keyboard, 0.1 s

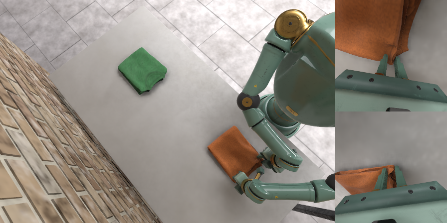R 390 1161 107, -21 97 12, 58 22 -78, 22. L 263 1162 8, -14 97 21, 59 25 -77, 20. Base. Camera 1979, -6 95 30, 100 6 0

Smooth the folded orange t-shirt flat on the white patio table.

R> w1 j1 x5 L> w1 i1 x2
